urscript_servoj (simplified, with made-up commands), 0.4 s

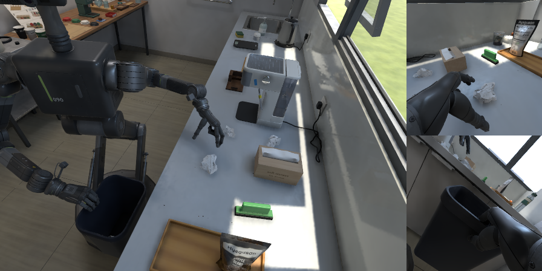R joints 18 30 -65 101 -108 28 128, 266 59 682, 5 42 -91, 11 90 42, 0, tips 16 38 124, 21 55 125, 6 53 125, -13 53 119, -27 61 108. L joints -59 -5 79 132 81 -52 19, 55 522 890, 52 -17 -83, -39 -92 -5, 96, tips 15 11 123, 24 -104 125, 6 -104 125, -10 -40 66, -21 -39 59. Torso joints 280. Base. Camera 764 475 1583, -73 3 -68, -2 100 7
right: servoj([0.3168, 0.5312, -1.1286, 1.7684, -1.8855, 0.4883, 2.2328])
right: rq_move(254)
right: set_thumb([0.016, 0.038, 0.124])
right: set_index([0.021, 0.055, 0.125])
right: set_middle([0.006, 0.053, 0.125])
right: set_ring([-0.013, 0.053, 0.119])
right: set_little([-0.027, 0.061, 0.108])
left: servoj([-1.0367, -0.0876, 1.3804, 2.3000, 1.4080, -0.9040, 0.3362])
left: rq_move(0)
left: set_thumb([0.015, 0.011, 0.123])
left: set_index([0.024, -0.104, 0.125])
left: set_middle([0.006, -0.104, 0.125])
left: set_ring([-0.010, -0.040, 0.066])
left: set_little([-0.021, -0.039, 0.059])
set_torso([0.280])
set_base([0.000, 0.000, 0.0000])

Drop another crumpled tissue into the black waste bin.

right: servoj([0.3160, 0.5354, -1.1296, 1.7708, -1.8597, 0.4774, 2.2088])
right: rq_move(255)
right: set_thumb([0.018, 0.071, 0.107])
right: set_index([0.020, 0.041, 0.120])
right: set_middle([0.005, 0.042, 0.118])
right: set_ring([-0.013, 0.051, 0.119])
left: servoj([-1.0283, -0.0325, 1.3160, 2.2815, 1.3299, -0.8611, 0.3968])
left: rq_move(12)
left: set_thumb([0.015, 0.006, 0.124])
left: set_index([0.024, -0.098, 0.126])
left: set_middle([0.006, -0.099, 0.125])
set_base([0.000, 0.000, -0.0001])
